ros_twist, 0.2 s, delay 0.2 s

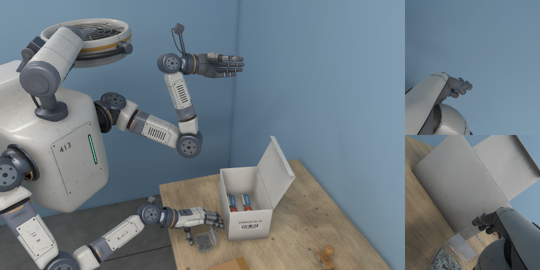R 411 164 55, 43 17 -89, 50 77 39, 96, tips 15 -10 124, 21 104 125, 4 103 125, -12 104 122, -28 102 104. L 368 452 544, 95 31 8, 26 -88 40, 96, tips 15 12 123, 21 -106 124, 4 -106 125, -13 -107 122, -28 -104 102. Camera 733 -409 891, -41 72 -56, 87 50 0

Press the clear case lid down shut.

right_twist: {linear: {x: 0.003, y: 0.005, z: -0.007}, angular: {x: 0.02, y: -0.01, z: 0.00}}
right_gripper: {position: 0.096}
right_thumb: {thumb_x: 0.000, thumb_y: 0.000, thumb_z: 0.000}
right_index: {index_x: 0.000, index_y: 0.000, index_z: 0.000}
right_middle: {middle_x: 0.000, middle_y: 0.000, middle_z: 0.000}
right_ring: {ring_x: 0.000, ring_y: 0.000, ring_z: 0.000}
right_little: {little_x: 0.000, little_y: 0.000, little_z: 0.000}
left_twist: {linear: {x: 0.000, y: 0.000, z: 0.000}, angular: {x: 0.00, y: 0.00, z: 0.00}}
left_gripper: {position: 0.096}
left_thumb: {thumb_x: 0.000, thumb_y: 0.000, thumb_z: 0.000}
left_index: {index_x: 0.000, index_y: 0.000, index_z: 0.000}
left_middle: {middle_x: 0.000, middle_y: 0.000, middle_z: 0.000}
left_ring: {ring_x: 0.000, ring_y: 0.000, ring_z: 0.000}
left_little: {little_x: 0.000, little_y: 0.000, little_z: 0.000}
